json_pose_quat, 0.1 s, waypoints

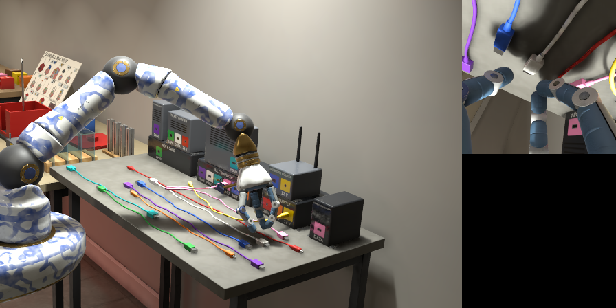R 558 -325 49, 2 -48 -88, 100 5 0, 20, tips 0 -40 146, 6 2 145, -7 4 146. Base. Camera -424 -1419 653, 59 75 -28, 80 -60 6
{"arm": {"position": [0.558, -0.325, 0.049], "rotation": [0.178, 0.668, 0.702, -0.170], "gripper": 0.020, "thumb": [0.000, -0.040, 0.146], "index": [0.006, 0.002, 0.145], "middle": [-0.007, 0.004, 0.146]}, "base": [0.000, 0.000, 0.000]}

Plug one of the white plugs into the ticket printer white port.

{"arm": {"position": [0.559, -0.326, 0.041], "rotation": [0.177, 0.674, 0.696, -0.172], "gripper": 0.016, "thumb": [0.000, -0.041, 0.145], "index": [0.003, 0.003, 0.144], "middle": [-0.003, 0.004, 0.143]}}
